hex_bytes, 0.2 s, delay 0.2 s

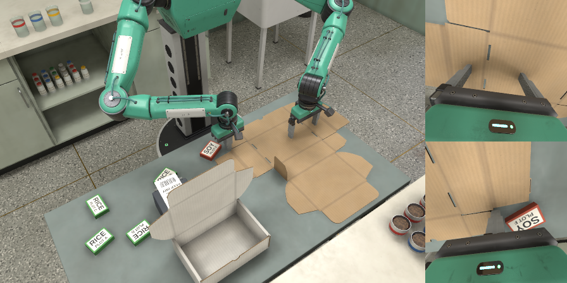R 11 1034 911, 0 100 0, -84 1 -54, 0. L 299 1033 992, 0 100 0, -84 0 -54, 110. Base. Camera 1048, -3 74 67, 100 5 0

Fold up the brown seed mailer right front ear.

7FC79971C800800800FDF801804800800800800000800800800
